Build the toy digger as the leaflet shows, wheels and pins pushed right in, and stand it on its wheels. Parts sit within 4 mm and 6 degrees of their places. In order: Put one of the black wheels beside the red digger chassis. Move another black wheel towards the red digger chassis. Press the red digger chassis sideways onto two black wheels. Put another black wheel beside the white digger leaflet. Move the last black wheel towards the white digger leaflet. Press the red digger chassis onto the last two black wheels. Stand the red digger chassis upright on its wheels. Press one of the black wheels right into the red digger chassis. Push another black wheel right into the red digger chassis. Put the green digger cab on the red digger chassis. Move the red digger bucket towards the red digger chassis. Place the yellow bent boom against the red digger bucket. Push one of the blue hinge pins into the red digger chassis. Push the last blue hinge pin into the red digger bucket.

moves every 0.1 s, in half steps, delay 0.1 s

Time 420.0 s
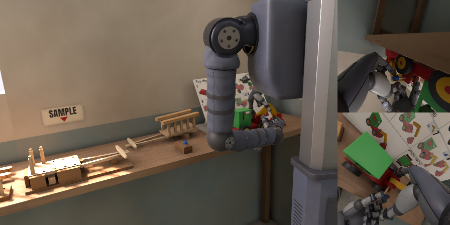C513 R607581571533590471462541583096t515488623i524604624m506607625r490540566l478539559e664551522 L610588564482463591421450464013t515472624i515433625m507455565r490458558l478458553e538574467

Ri500497501 Lm500501506l501502504
R500500500501500502500i500496501 L501502493i500499500m500501505r500502503l500501504
R500504500506500503500i500495501 L509504470m500500505r500502503l500500503
R499508498515500506500i500495501 L506506449497502499500r500501503
R501510497521500509500i499494502 L474502439486504496500
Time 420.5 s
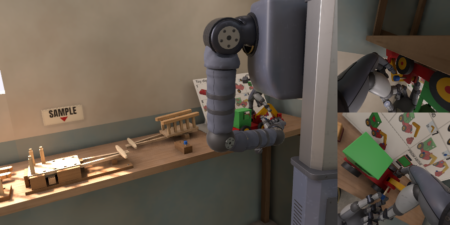C513 R607582571531591474462537585096t515488623i524601625m506607625r490540566l478539559e666552520 L611589560483463591421450465017t515476625i515430625m507457573r490461564l478461559e537574463

R501512497525500512500i499494502 L436498441476508490500r500499501e425494434
R497512499527500513500 L414494451471510488500r500499501e405484442
R498512501526500511500i500498500 L407492459469510489500r500499501e395474457
R500512500524500510500i500502499 L408490464471510488500e385464476
R500512500521500509500i501509498 L408490464471508488500e378452493
